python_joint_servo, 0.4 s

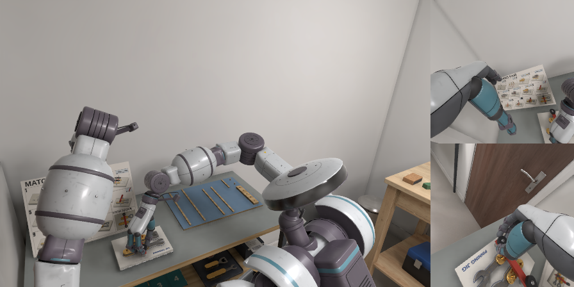R joints 143 10 -100 93 124 -50 -32, 623 266 71, 1 -1 -100, -24 97 -1, 18, tips 21 38 152, 34 75 154, 9 78 154. L joints 145 68 -54 106 82 -96 38, 659 396 449, 24 -8 -97, -97 -4 -24, 119, tips 22 14 152, 30 -130 154, 6 -130 154. Torso joints 272. Base. Camera -163 690 884, 64 -65 -40, -70 -71 3
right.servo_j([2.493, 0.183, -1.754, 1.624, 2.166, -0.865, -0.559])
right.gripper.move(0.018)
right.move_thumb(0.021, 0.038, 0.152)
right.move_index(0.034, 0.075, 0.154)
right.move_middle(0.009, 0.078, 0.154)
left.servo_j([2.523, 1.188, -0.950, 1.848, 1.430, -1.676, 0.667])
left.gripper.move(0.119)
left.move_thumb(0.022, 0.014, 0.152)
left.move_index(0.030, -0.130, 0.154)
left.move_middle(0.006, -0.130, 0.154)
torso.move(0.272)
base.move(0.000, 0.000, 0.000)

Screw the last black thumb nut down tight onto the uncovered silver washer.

right.servo_j([2.569, 0.199, -1.827, 1.693, 2.110, -0.733, -0.339])
right.gripper.move(0.003)
right.move_thumb(0.024, 0.067, 0.142)
right.move_index(0.031, 0.061, 0.149)
right.move_middle(0.008, 0.061, 0.147)
left.servo_j([2.525, 1.187, -0.949, 1.848, 1.430, -1.679, 0.667])
